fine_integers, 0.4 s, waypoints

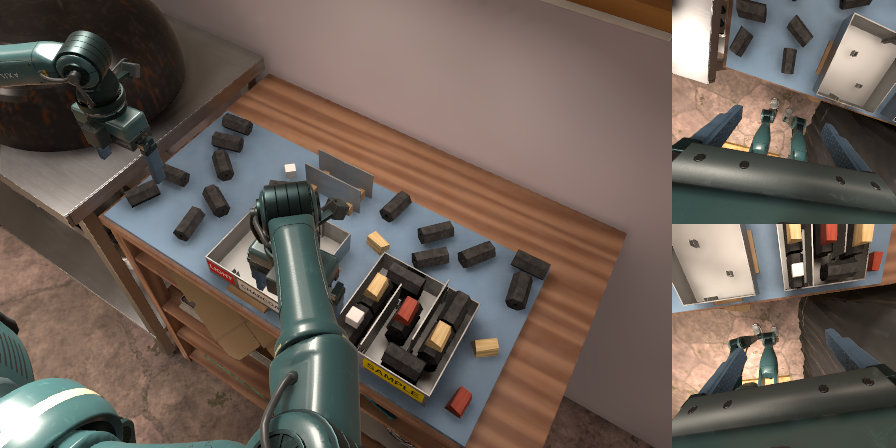R 391 -308 278, 0 0 -100, 0 -100 0, 110. L 474 75 293, 0 0 -100, 0 -100 0, 110. Base. Camera 95 -518 944, 53 27 -80, 47 -88 1
39112,-30767,27821,31406,-9,37,11000,47400,7460,29280,31403,19,28,11000,0,0,0

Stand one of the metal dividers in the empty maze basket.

39204,-30806,27755,31414,-9,10,11000,47495,7419,29229,31413,19,-1,11000,7437,-5618,1021
